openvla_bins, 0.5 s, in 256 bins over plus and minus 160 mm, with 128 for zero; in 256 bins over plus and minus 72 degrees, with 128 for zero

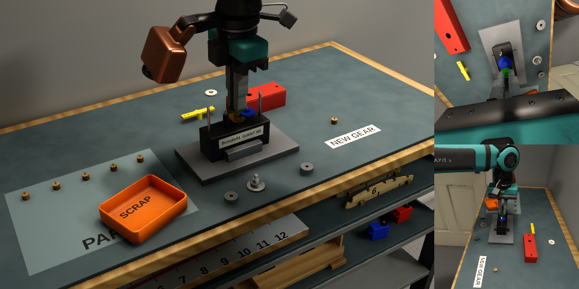R 34 -75 819, 2 83 56, 49 48 -73, 10. Camera 520, -2 -83 -56

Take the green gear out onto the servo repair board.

96 117 190 128 128 128 0
